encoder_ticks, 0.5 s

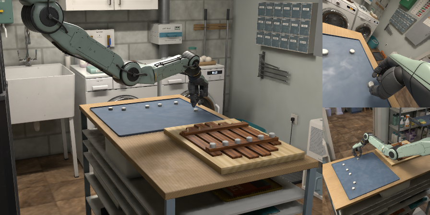R joints -19 49 50 16 -66 -27, 792 325 51, 0 0 -100, 72 70 0, 25, tips 20 34 149, 30 78 150, 8 78 150, -13 48 80. Torso joints 661. Base. Camera 27 -1492 568, 30 92 -27, 95 -31 0
1827,2611,2620,2233,1296,1740,25,20,34,149,30,78,150,8,78,150,-13,48,80,661,0,0,2048

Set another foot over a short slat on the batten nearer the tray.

1828,2613,2570,2240,1342,1725,25,20,34,149,30,79,150,8,78,149,-13,48,79,661,0,0,2048
